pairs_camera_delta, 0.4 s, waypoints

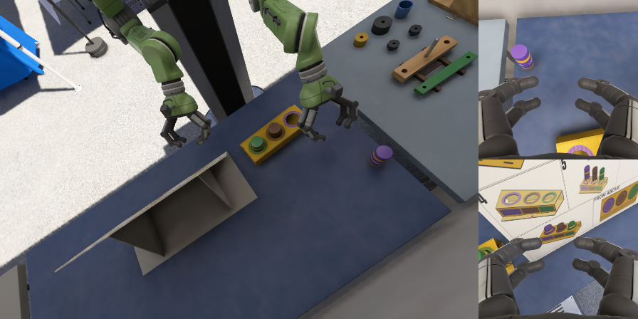R -142 -46 649, 21 89 42, -97 13 20, 42, tips 18 -29 131, 18 29 130, -18 29 131, -18 -29 131. L 245 -72 574, 44 81 39, -89 46 4, 54, tips 18 35 134, 18 -35 134, -18 -34 135, -18 35 134. Base. Camera 655, -23 -36 -90

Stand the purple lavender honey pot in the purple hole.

R: position x=+0 y=+0 z=+0 grip=+1 thumb thumb_x=+0 thumb_y=-1 thumb_z=+0 index index_x=+0 index_y=+0 index_z=+0 middle middle_x=+0 middle_y=+0 middle_z=+0 ring ring_x=+0 ring_y=+0 ring_z=+0 | L: position x=+122 y=+39 z=-27 rotation rx=-2.8 ry=-3.3 rz=-9.5 grip=-1 thumb thumb_x=+0 thumb_y=+0 thumb_z=-1 index index_x=+0 index_y=+0 index_z=+0 middle middle_x=+0 middle_y=+0 middle_z=+0 ring ring_x=+0 ring_y=+0 ring_z=+0 | base forward=+0 left=+0 turn_left=+0.0
